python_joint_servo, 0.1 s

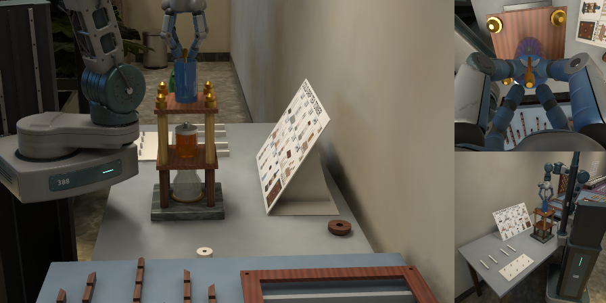R joints -49 -47 -23 109 -2 94 92, 144 339 1147, 0 0 -100, 99 11 0, 29, tips 0 -24 157, 24 0 157, 0 24 158, -24 0 157. Torso joints 583. Base. Camera 1445 -501 1459, -75 56 -35, 60 80 0
arm.servo_j([-0.858, -0.816, -0.401, 1.894, -0.036, 1.646, 1.598])
arm.gripper.move(0.029)
arm.move_thumb(0.000, -0.024, 0.157)
arm.move_index(0.024, 0.000, 0.157)
arm.move_middle(0.000, 0.024, 0.158)
arm.move_ring(-0.024, 0.000, 0.157)
torso.move(0.583)
base.move(0.000, 0.000, 0.000)

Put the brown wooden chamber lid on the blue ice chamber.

arm.servo_j([-0.868, -0.804, -0.378, 1.781, -0.014, 1.736, 1.574])
arm.gripper.move(0.069)
arm.move_thumb(0.000, -0.046, 0.157)
arm.move_index(0.046, 0.000, 0.157)
arm.move_middle(0.000, 0.047, 0.158)
arm.move_ring(-0.046, 0.000, 0.157)
